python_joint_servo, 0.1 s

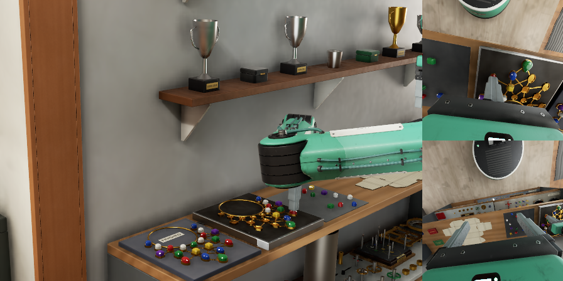R joints 111 41 -83 126 -65 98 -93, 400 -135 313, 0 0 -100, 0 100 0, 110. L joints 78 41 -88 101 79 -86 60, 582 191 46, 1 0 -100, -1 100 0, 0. Torso joints 592. Camera -386 1483 671, 68 -68 -27, -71 -71 2
right.servo_j([1.937, 0.721, -1.442, 2.193, -1.128, 1.704, -1.621])
right.gripper.move(0.110)
left.servo_j([1.358, 0.723, -1.532, 1.762, 1.387, -1.497, 1.051])
left.gripper.move(0.000)
torso.move(0.592)

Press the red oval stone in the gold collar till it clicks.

right.servo_j([1.938, 0.721, -1.441, 2.190, -1.126, 1.706, -1.622])
left.servo_j([1.356, 0.723, -1.532, 1.762, 1.390, -1.498, 1.050])
torso.move(0.591)
